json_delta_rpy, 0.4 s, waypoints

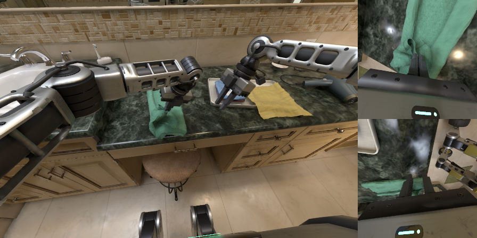R 473 -213 110, -10 39 -92, -97 -24 0, 25. L 517 -1 66, 20 38 -90, 19 -92 -34, 1. Base. Head -6 48. Camera 118 -8 434, 67 -7 -74, -10 -99 0

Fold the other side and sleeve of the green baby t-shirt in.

{"left": {"position": {"x": 0.5, "y": -12.1, "z": -10.1}, "rotation": {"roll": 1.8, "pitch": 0.1, "yaw": 1.2}, "grip": 0.00}, "base": {"forward": 0.0, "left": -0.1, "turn_left": 0.0}}
